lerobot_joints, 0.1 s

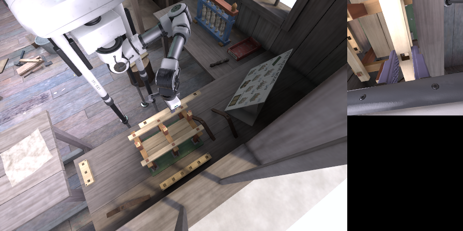R joints -75 107 75 128 67 91 44, 590 45 287, -1 0 -100, -98 17 1, 23. Torso joints 660. Base. Camera 895 -154 956, -36 25 -90, 66 75 -6
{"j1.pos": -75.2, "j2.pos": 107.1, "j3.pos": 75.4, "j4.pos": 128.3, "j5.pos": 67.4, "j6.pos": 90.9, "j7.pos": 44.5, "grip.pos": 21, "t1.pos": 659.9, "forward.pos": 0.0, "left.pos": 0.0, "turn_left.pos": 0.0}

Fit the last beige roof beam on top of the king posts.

{"j1.pos": -66.7, "j2.pos": 110.6, "j3.pos": 74.1, "j4.pos": 122.1, "j5.pos": 64.0, "j6.pos": 92.0, "j7.pos": 41.3, "grip.pos": 0, "t1.pos": 659.9, "forward.pos": 0.3, "left.pos": 0.2, "turn_left.pos": 0.0}
